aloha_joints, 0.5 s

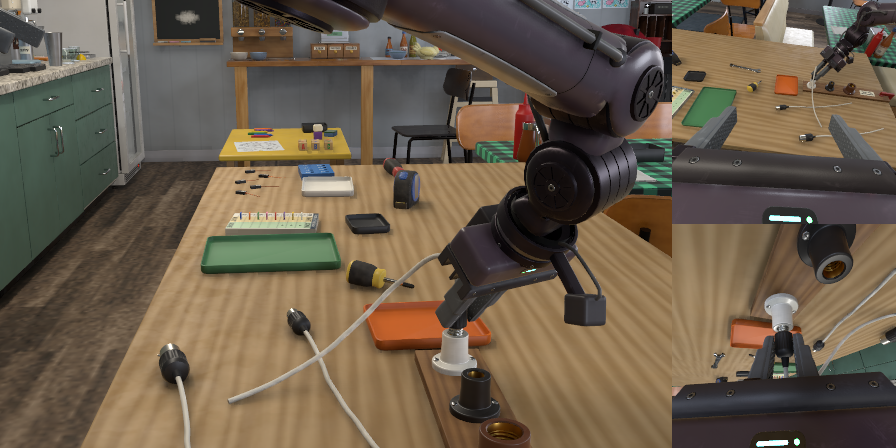R joints 64 37 -74 29 -63 30 14, 634 -320 75, 26 59 -77, -91 41 1, 21. L joints 13 70 -17 139 -39 -14 -100, 456 96 335, 59 -66 -47, -74 -67 0, 110. Torso joints 827. Camera -12 -623 357, 79 55 -27, 57 -82 -1
[0.235, 1.224, -0.298, 2.431, -0.674, -0.244, -1.740, 1.00, 1.116, 0.644, -1.293, 0.509, -1.097, 0.517, 0.242, 0.19, 0.827]

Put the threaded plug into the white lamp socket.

[0.239, 1.220, -0.301, 2.427, -0.677, -0.243, -1.741, 1.00, 0.782, 0.854, -0.905, 1.039, -0.880, 0.126, 0.654, 0.13, 0.827]
